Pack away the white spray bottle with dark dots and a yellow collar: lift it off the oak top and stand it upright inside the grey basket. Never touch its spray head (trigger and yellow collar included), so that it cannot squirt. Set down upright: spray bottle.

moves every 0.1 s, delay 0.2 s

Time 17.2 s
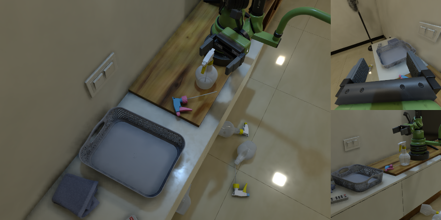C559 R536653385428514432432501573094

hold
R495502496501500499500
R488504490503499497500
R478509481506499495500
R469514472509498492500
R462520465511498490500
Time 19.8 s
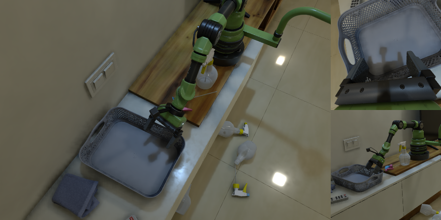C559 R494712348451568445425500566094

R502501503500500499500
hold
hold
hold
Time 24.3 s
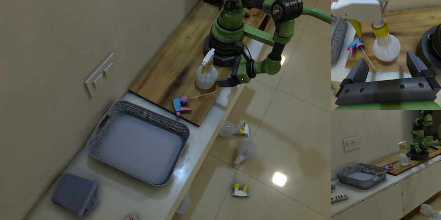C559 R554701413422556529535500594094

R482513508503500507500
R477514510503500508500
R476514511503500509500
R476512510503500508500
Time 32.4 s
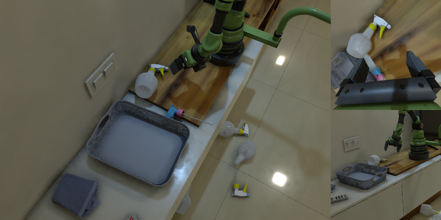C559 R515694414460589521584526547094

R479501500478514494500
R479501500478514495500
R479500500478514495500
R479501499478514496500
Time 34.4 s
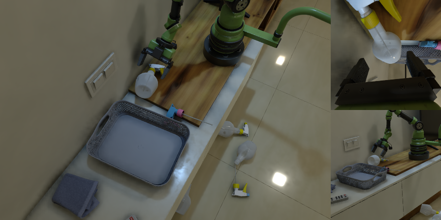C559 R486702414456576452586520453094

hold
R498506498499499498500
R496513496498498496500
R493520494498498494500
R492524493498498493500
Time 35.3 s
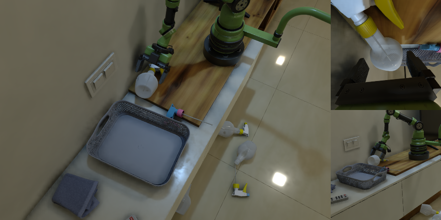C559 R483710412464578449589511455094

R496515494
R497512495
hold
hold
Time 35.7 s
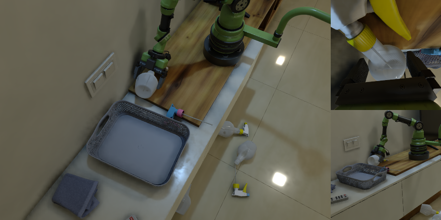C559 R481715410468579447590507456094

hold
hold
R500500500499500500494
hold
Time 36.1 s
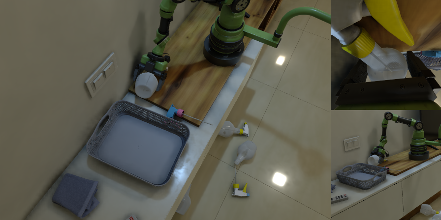C559 R481717409468579447589507456094

R500500500500500500494
hold
hold
R500500500500500500494
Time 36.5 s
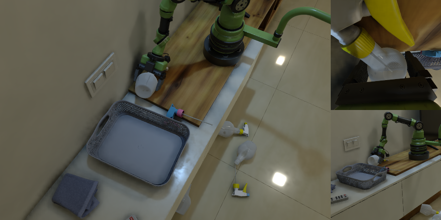C559 R481717409468578447589507456086

R500500500500500500494
hold
R500500500500500500504
hold
R500499500
R502490499
R504479497
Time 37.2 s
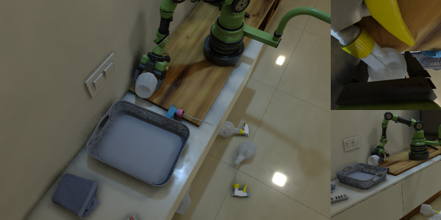C559 R481717409468578447589507456084

R509466493
R513459489
R516459486
R516465486
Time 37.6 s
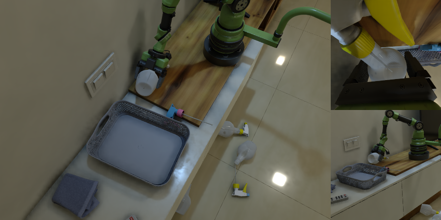C559 R483708407468579447589507456084

R513477489
hold
R503495497
hold
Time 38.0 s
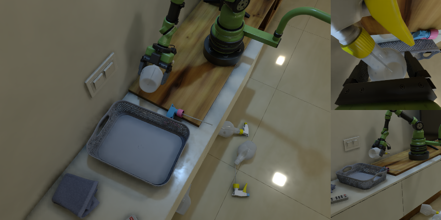C559 R488699404468579447589507456084

hold
hold
R500498495501496503500
R501495489502491506500
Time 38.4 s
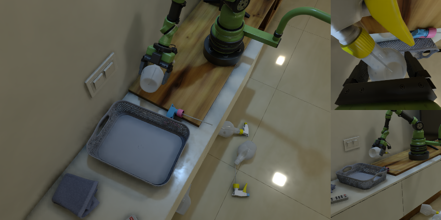C559 R488699403468578447589507456084

R502492482503486510500
R502490478504483513500
R502490476504482515500
R502490475504481516500
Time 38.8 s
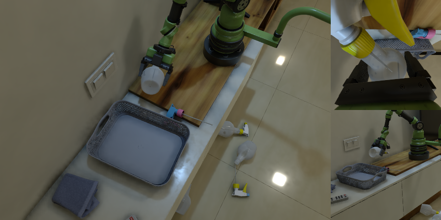C559 R488697399468577445593516467084

R502490475504481516500
R502490475505480517500
R502491476505481517500
R502491476505481517500
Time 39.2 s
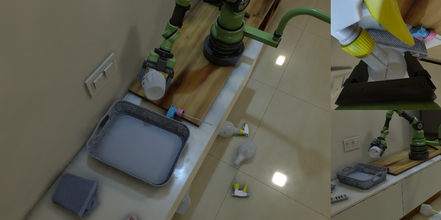C559 R489694391466574442594533488084

R501492476504481517500
R501493476504481517500
R501493477504481517500
R501493478504481517500
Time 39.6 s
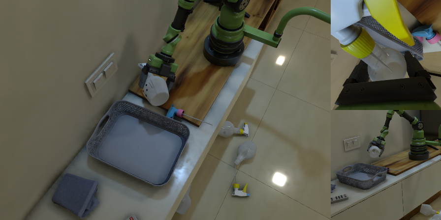C559 R489691383465571438586550509084

R500494478504482518500
R500495478504482518500
R499495478504482519500
R499495478504482519500
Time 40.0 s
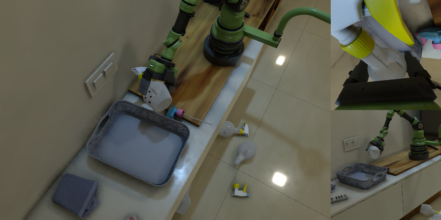C559 R489689376465567434571565528084

R499495479504482519500
R499496479504483519500
R499496479504483519500
R499497479504484519500
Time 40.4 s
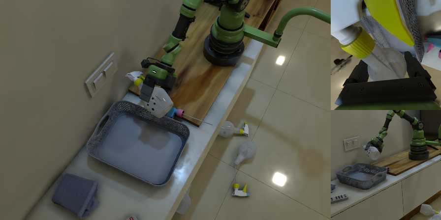C559 R489688369465563430549576543084

R499498480504484519500
R498498480504484520500
R498498481504484520500
R498498481504484520500
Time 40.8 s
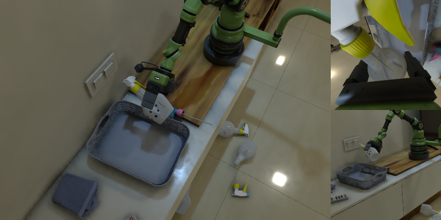C559 R489687363465558427524581553084

R498499481503484520500
R498500481503484520500
R499500481503485521500
R499500482504485521500
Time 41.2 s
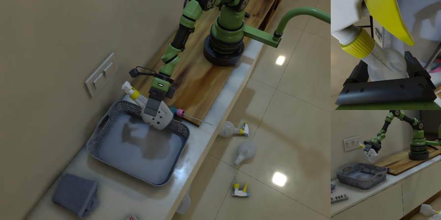C559 R488687357466554423495581558084

R499501482504486521500
R498501482503486521500
R499502482503486521500
R499501483503486522500
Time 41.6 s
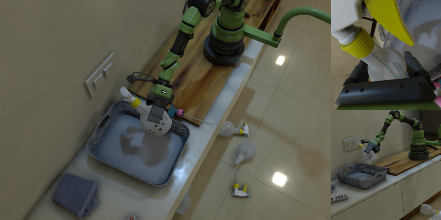C559 R488687350467548419465573558084

R500502483503486522500
R500503483503486522500
R501503483503486522500
R501504484503487522500
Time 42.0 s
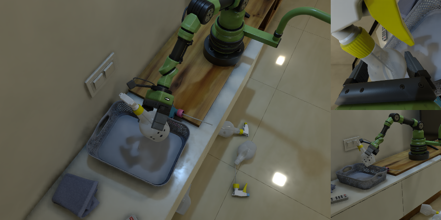C559 R488688345469544416443562554084

R502504484502487522500
R503504485502487522500
R503504485502488521500
R503504487502489520500
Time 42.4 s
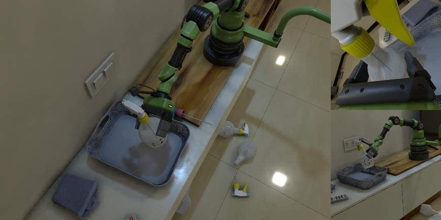C559 R488689340471539413422544545084

R503504488502491517500
R503504491501492515500
R502502494
hold
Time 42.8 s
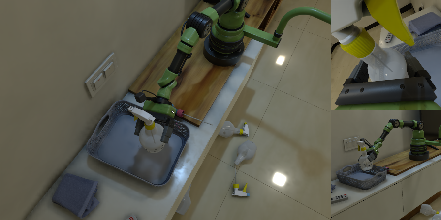C559 R489691336474535410410525536084

R501500499500499502500
hold
hold
hold
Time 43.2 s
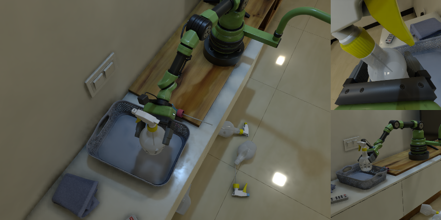C559 R490691336474534410409522534084

R499507498
R498516496
R498527495
R498533496
R499537497
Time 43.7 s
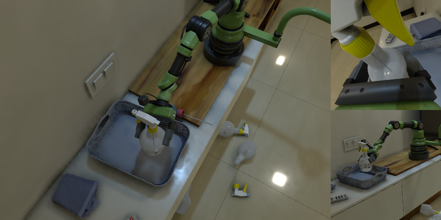C559 R489693335474534410409522534084

R499537499
R500534499
R500530500
R500525500
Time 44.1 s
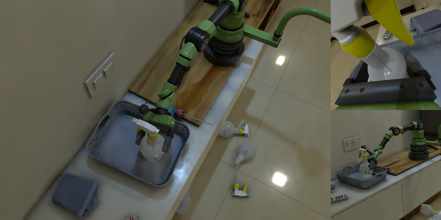C559 R489705334474534410409522534084

R500520500
R500514500
R500510500
hold
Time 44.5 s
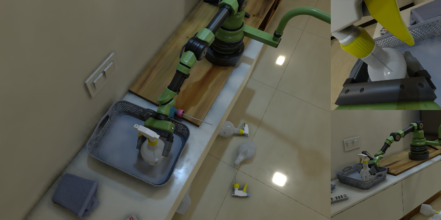C559 R489713334474534410409522534084

hold
hold
hold
R501503501501500500510
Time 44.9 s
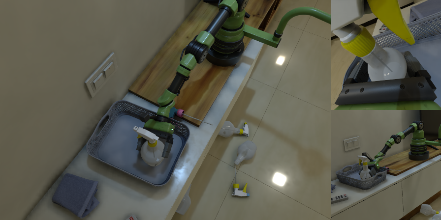C559 R489714334474534409409522534084

hold
R500502500
hold
R500499500
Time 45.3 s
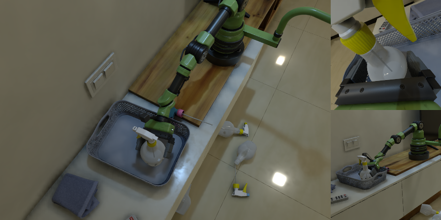C559 R489715334474534410409522534094

R500498501
R500495503501500500500
R500491505503499499500
R500487509505498498500
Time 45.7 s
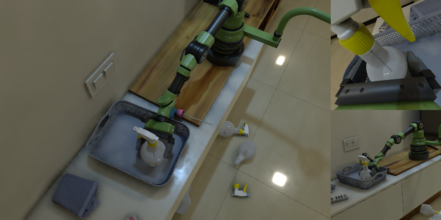C559 R489714334474535410409522534094

R502483515509497497500
R504481522511496496500
R507479528511496496500
R508479533509497496500
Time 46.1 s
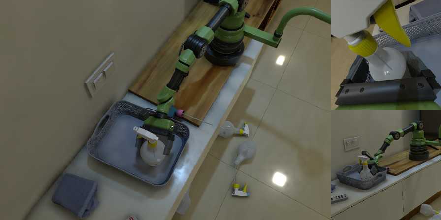C559 R489710337477541412408522534094

R508475535
R507470535503500499500
R505466533
R503465530501501500500
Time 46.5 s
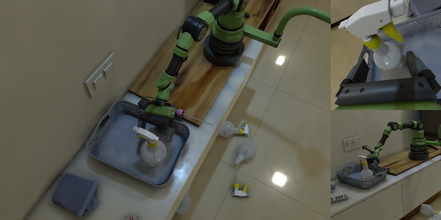C559 R491703347481549415408522533094

R502467525502500499500
R501471521
R501480513502500499500
R500489507
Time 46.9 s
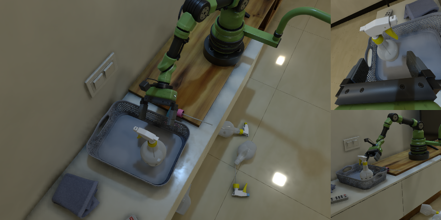C559 R492691357481551416408522534094

hold
R500499501
hold
hold
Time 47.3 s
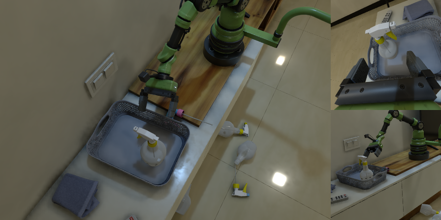C559 R492689359481552417409522535094

R507500509503500500500
R515502520506500500500
R525508534509500500500
R532516543511500500500
R536525546513500500500
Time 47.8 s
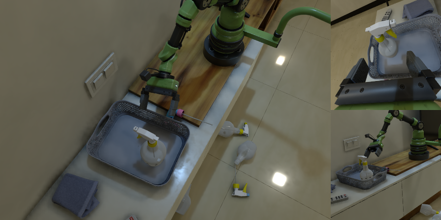C559 R496689364481556419409520536094

R535533545514500500500
R530539537513500501500
R524541529512499501500
R516539519510499500500
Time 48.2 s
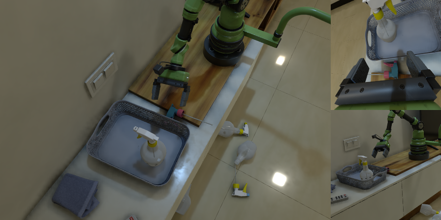C559 R505696376480565427409515538094

R510533511508500500500
R505522505506500500500
R502512502503500500500
hold
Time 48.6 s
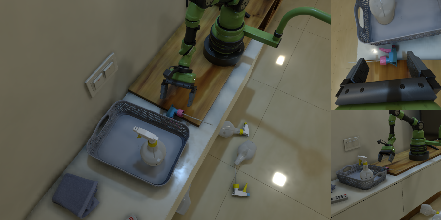C559 R510708382480572434408511539094

hold
hold
hold
R500507498503501499500
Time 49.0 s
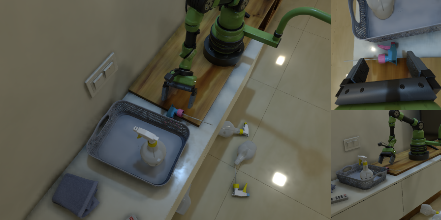C559 R511710383480573435408510539094

R499514495505502498500
R498520493507503497500
R498521492507503496500
R498519493506503497500
R498515494
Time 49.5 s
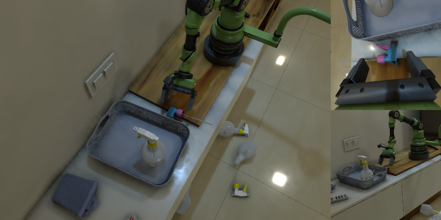C559 R510714381481577439409510541094

R499509496
hold
hold
hold
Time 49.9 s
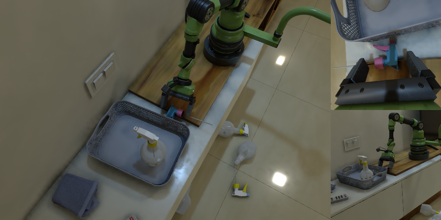C559 R510719379481580443411510544094

R500500500500500500497
hold
R500500500500500500497
R500500500500500500497
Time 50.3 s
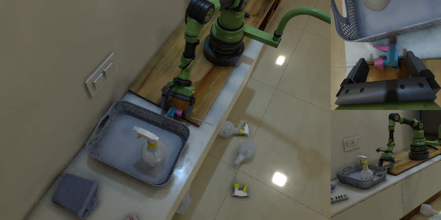C559 R510719379481580443411510544091

R500500500500500500497
R500500500500500500497
R500500500500500500497
R500500500500500500497
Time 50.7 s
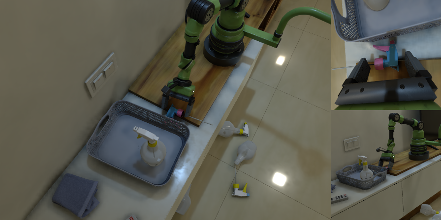C559 R510719379481580443411510544085

R500500500500500500497
R500500500500500500497
R500500500500500500497
R500500500500500500497
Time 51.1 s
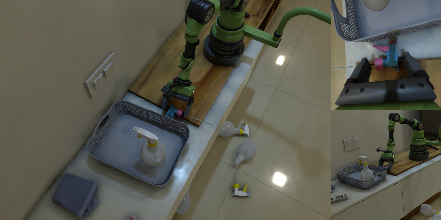C559 R510719379481580443411510544079

R500500500500500500497
R500500500500500500497
R500500500500500500497
R500500500500500500497
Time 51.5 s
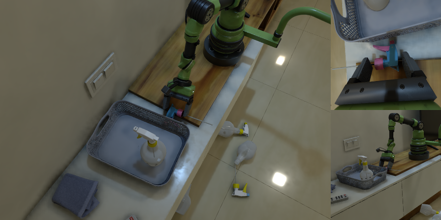C559 R510719379481580443411510544073

R500500500500500500497
R500500500500500500497
R500500500500500500497
R500500500500500500497
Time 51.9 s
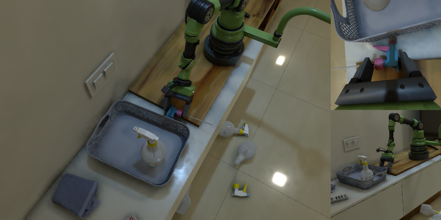C559 R510719379481580443411510544067

R500500500500500500497
R500500500500500500497
R500500500500500500497
R500500500500500500497
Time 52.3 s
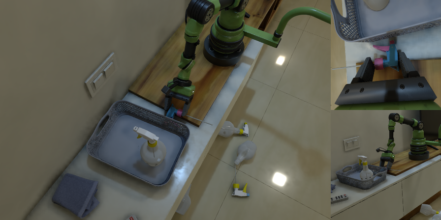C559 R510719379481580443411510544060

R500500500500500500497
R500500500500500500497
R500500500500500500497
R500500500500500500497
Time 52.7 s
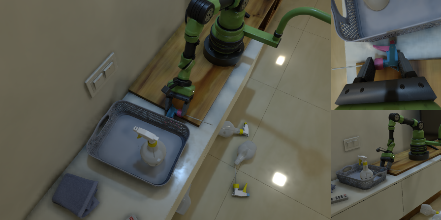C559 R510719379481580443411510544055

hold
R500501500500500500497
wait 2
R501495502499497500500
R502490504497493500500
R503485508495488501500
